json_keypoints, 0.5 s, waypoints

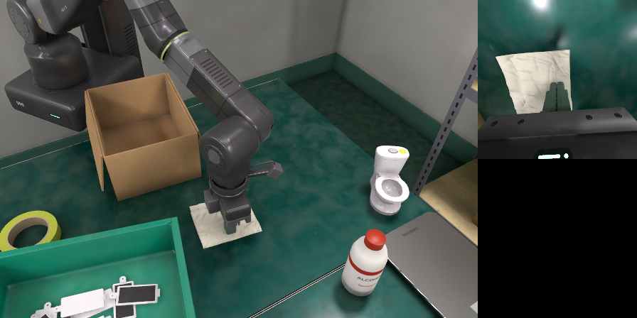R 292 646 766, 0 0 -100, 70 72 0, 1. Camera 726 874 1434, -65 -31 -70, -43 90 0
{"arm": {"points": [291.7, 645.8, 886.1, 284.8, 638.2, 766.1, 299.2, 652.9, 766.1]}}

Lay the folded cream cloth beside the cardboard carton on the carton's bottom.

{"arm": {"points": [297.7, 651.3, 900.9, 280.4, 633.2, 781.0, 315.1, 668.7, 780.9]}}
